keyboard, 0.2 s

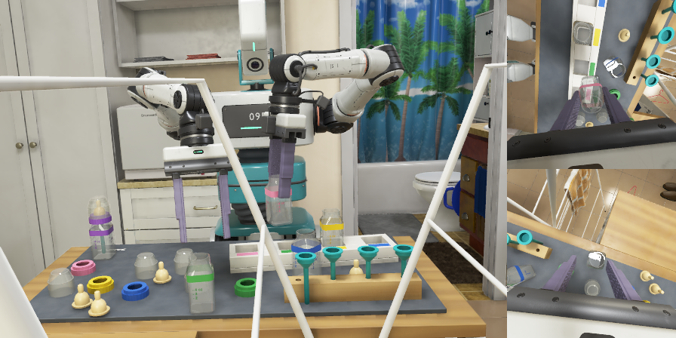R -103 276 845, 6 94 -33, -99 0 -16, 68. L 43 236 1010, -11 99 -4, 34 0 -94, 49. Base. Camera 1285, -1 18 98, 100 5 0

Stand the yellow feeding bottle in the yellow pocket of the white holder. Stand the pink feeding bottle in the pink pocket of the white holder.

R> a11 s8 e3 L> a37 f25 w15 e8 x3
